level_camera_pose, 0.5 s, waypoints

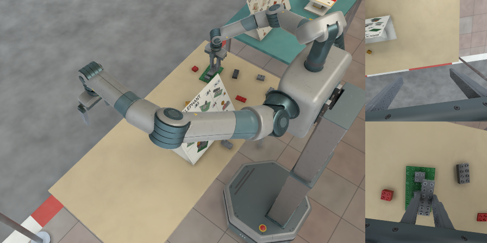R 134 1584 1419, 0 100 -1, 81 -1 -59, 31. L -376 1083 762, -16 98 13, -63 0 -78, 128. Base. Camera 1658, -4 84 54, 100 4 0
R533896605500600499581499441031 L406771441484598513437500422128 B500500500

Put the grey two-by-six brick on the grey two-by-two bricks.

R531900612500600501585501447000 L406771440
